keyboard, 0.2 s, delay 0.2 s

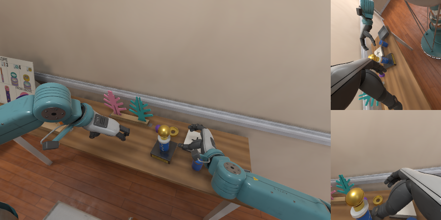R 82 469 320, -63 59 50, 54 -12 83, 71, tips 15 4 124, 21 90 125, 4 89 125. L -201 426 290, -27 92 28, -96 -25 -12, 92, tips 15 6 125, 21 -99 126, 4 -102 125. Base. Camera 1422, 0 71 70, 100 0 0

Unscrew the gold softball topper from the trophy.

R> a4 f12 s7 j4 x11 thumb 0 1 0 index 0 -1 0 L> d26 r3 w5 i2 e19 j5 x21 thumb 0 -15 3 index 0 10 1 middle 0 2 1
